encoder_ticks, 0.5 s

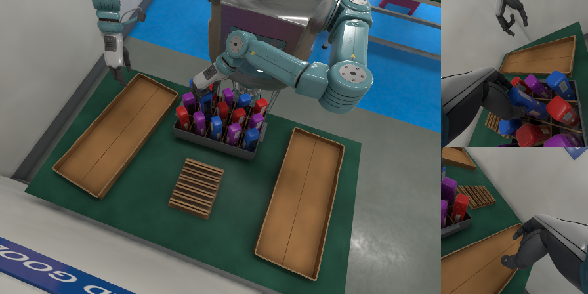R joints 63 99 -51 131 83 -55 23, 403 -370 1030, 0 -1 -100, 97 26 0, 30, tips 16 16 124, 15 78 125, 7 44 74. L joints 105 7 -96 119 58 -69 73, 356 -106 997, 0 0 -100, -68 74 0, 22, tips 15 -21 124, 15 -72 125, 7 -44 64. Torso joints 294. Base. Camera 777 69 1642, -37 -9 -93, -34 94 5
2767,3177,1466,3541,2991,1420,2310,30,16,16,124,15,78,125,7,44,74,3242,2128,960,3402,2711,1268,2882,22,15,-21,124,15,-72,125,7,-44,64,294,0,0,2048

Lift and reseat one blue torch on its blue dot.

2767,3175,1466,3541,2991,1419,2310,30,16,16,124,15,78,125,7,44,74,3298,2117,1012,3396,2783,1219,2911,7,16,-37,121,17,-57,122,7,-45,62,294,0,0,2048
